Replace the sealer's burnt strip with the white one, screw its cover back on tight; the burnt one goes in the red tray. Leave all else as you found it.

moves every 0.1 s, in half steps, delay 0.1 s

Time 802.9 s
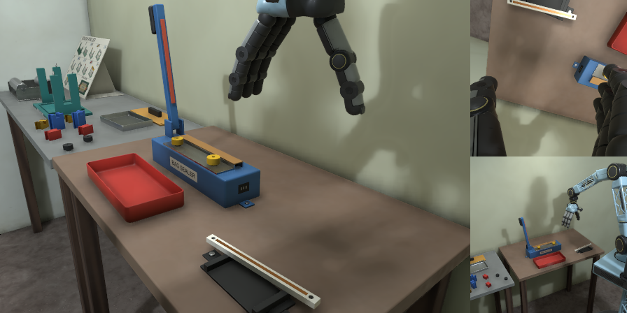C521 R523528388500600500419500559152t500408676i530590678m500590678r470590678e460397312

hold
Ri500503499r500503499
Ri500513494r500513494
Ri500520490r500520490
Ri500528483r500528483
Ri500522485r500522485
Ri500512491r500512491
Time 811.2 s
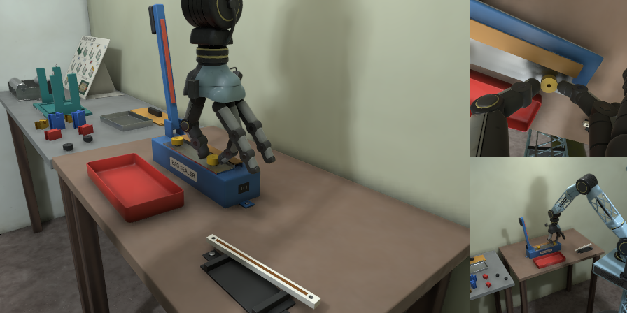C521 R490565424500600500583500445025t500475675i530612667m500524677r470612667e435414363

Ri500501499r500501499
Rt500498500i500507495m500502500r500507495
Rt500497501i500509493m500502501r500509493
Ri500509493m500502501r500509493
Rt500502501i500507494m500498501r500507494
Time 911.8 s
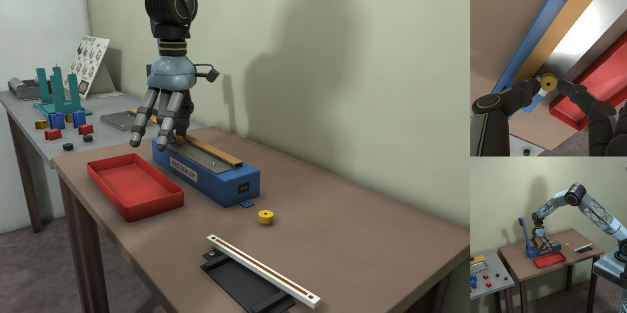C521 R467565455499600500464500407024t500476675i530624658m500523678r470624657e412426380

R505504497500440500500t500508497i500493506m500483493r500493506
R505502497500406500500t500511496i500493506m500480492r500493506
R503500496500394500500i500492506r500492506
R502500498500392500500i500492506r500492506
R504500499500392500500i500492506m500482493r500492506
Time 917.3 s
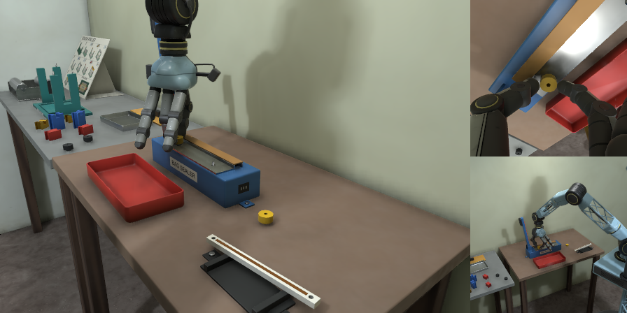C521 R467565454499600500469500405026t500474676i530623659m500523678r470623658e413426380

R502504498498462500500t500504499i500499501m500491497r500499501
R500504498500420500500t500509497i500495504m500483494r500495504
R500504498500398500500t500512496i500492507m500479492r500491508
R500502498500392500500i500492506
R500502500500392500500t500512496i500492506r500492506
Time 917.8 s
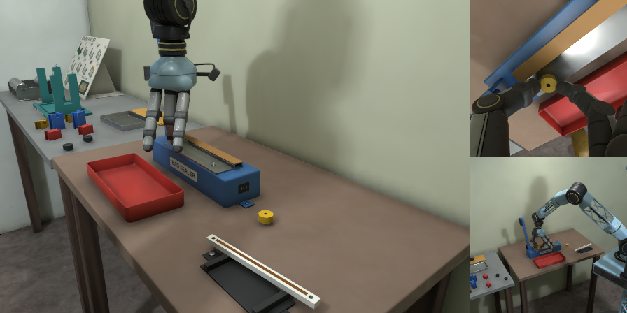C521 R467565454500600500501500400021t500476675i530620661m500521677r470620661e416424378

R500502500500392502500i500492506r500492506
R500502500500394500500i500492505r500492506e556492479
R500500498502394500500i500492505m500480493r500492505
R500500498502394500500i500493504r500496502
R498502498500392500500i500492504
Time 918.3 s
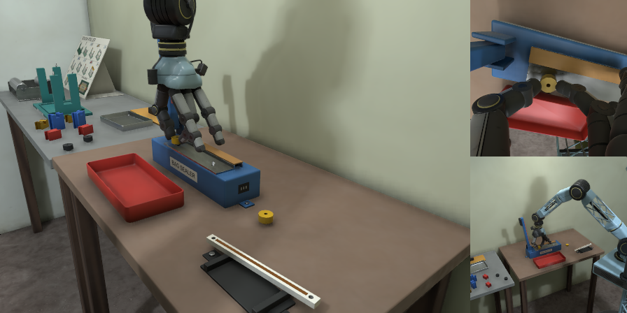C521 R467565454500600500581500441021t500477675i530607670m500521677r470608670e428422373

R498500500500416500500t500506498i500498501m500490497r500502499
R498498500500456502500t500499500i500503498m500499500r500501500
R498498500500508502500m500500499r500501500
R498498500500560500500i500504498m500500499
R498498500500592500500t500499500m500500499
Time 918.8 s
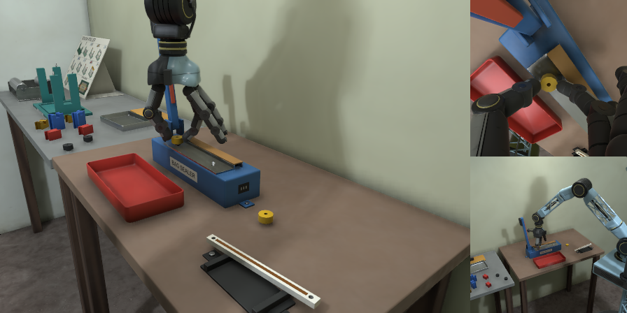C521 R467565454500600500599500489024t500476675i530605671m500523678r470608670e435421371

R498500502500604500500t500498500
R502500502500604500500t500496500m500502500
R501500504500604500500t500497500
R500500502498604500500t500499500m500502500
R500500502498604500500t500499500i500507495m500502500r500507495
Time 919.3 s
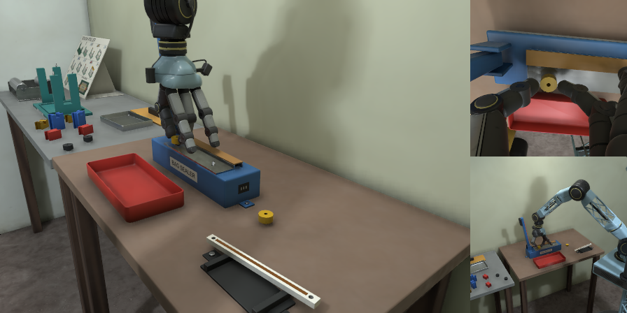C521 R467565454500600500556500417029t500473675i530607670m500525678r470608670e424422375

R500502502498604500500t500501500i500517487m500498500r500517487
R500502500500604500500t500503500m500496500
R500504500500596500500i500511491
R500502500500562500500t500503501m500501500
R500504500498518500500t500503501m500501500
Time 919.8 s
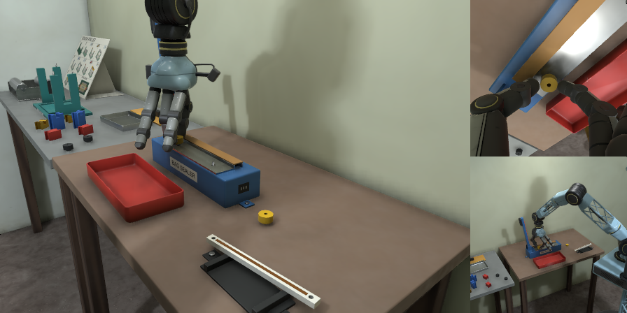C521 R467565454500600500469500405026t500474675i530623658m500524678r470622659e413426380

R502504498500462500500t500501500m500495499
R501504496500420500500t500505498i500494505m500487496r500498501
R501504496500398500500t500510496i500493506m500479493r500494505
R500502498500394500500t500511496i500493506m500480493r500491507e551486482
R500500500500394500500t500512496i500492506r500493505
